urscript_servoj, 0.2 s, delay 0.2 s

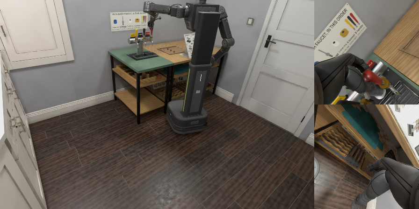R joints -39 13 0 82 0 -10 0, 164 -299 660, -7 -18 -98, 99 13 -10, 81, tips 13 -10 103, 18 89 104, 3 90 105, -11 90 102, -24 88 86. L joints 98 63 -113 99 59 -51 60, 574 341 1080, -2 0 -100, -99 -17 2, 24, tips 13 -18 105, 20 -55 106, 5 -54 105, -8 -33 55, -18 -33 50. Torso joints 868. Base. Camera -1683 953 1515, 80 -26 -55, -28 -96 5
servoj([-0.6793, 0.2242, -0.0072, 1.4238, -0.0079, -0.1823, 0.0027]) # right
rq_move(0) # right
set_thumb([0.013, -0.010, 0.103]) # right
set_index([0.018, 0.089, 0.104]) # right
set_middle([0.003, 0.090, 0.105]) # right
set_ring([-0.011, 0.090, 0.102]) # right
set_little([-0.024, 0.088, 0.086]) # right
servoj([1.7104, 1.1060, -1.9718, 1.7289, 1.0299, -0.8959, 1.0398]) # left
rq_move(180) # left
set_thumb([0.013, -0.018, 0.105]) # left
set_index([0.020, -0.055, 0.106]) # left
set_middle([0.005, -0.054, 0.105]) # left
set_ring([-0.008, -0.033, 0.055]) # left
set_little([-0.018, -0.033, 0.050]) # left
set_torso([0.868])
set_base([0.000, 0.000, 0.0000])

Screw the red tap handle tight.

servoj([-0.6809, 0.2262, -0.0091, 1.4277, -0.0157, -0.1853, 0.0122]) # right
servoj([1.6009, 1.1065, -1.8369, 1.4208, 1.9748, -0.7767, -0.6093]) # left
rq_move(235) # left
set_thumb([0.015, -0.043, 0.097]) # left
set_index([0.018, -0.040, 0.102]) # left
set_middle([0.005, -0.045, 0.101]) # left
set_ring([-0.008, -0.033, 0.052]) # left
set_little([-0.017, -0.033, 0.046]) # left
set_base([0.000, 0.000, 0.0003])
